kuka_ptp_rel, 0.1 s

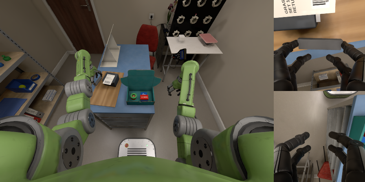R joints 13 -22 90 45 60 -148 -43, 475 -286 971, 0 0 -100, 0 100 0, 43, tips 18 -30 146, 18 30 146, -18 30 146, -18 -30 146. L joints 18 41 35 16 37 -112 0, 647 376 916, 1 0 -100, -95 32 -1, 94, tips 19 56 146, 18 -54 147, -18 -28 145, -18 25 145. Torso joints 738. Base. Head 0 57. Camera 105 2 1571, 54 0 -84, 0 -100 0

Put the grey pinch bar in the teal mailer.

R: PTP_REL {A1 -0.02, A2 0.06, A3 0.18, A4 -0.17, A5 0.11, A6 -0.16, A7 0.14}
R: GRIP(43.3)
L: PTP_REL {A1 -0.24, A2 -4.28, A3 5.86, A4 1.26, A5 2.41, A6 -4.25, A7 0.38}
L: GRIP(79.0)
L: SET_thumb({thumb_x 0.0, thumb_y 4.8, thumb_z 0.2})
L: SET_index({index_x 0.0, index_y -6.1, index_z 1.7})
L: SET_middle({middle_x 0.0, middle_y -7.5, middle_z 0.6})
L: SET_ring({ring_x 0.0, ring_y 6.5, ring_z 1.9})
SET_torso({t1 -1.1})
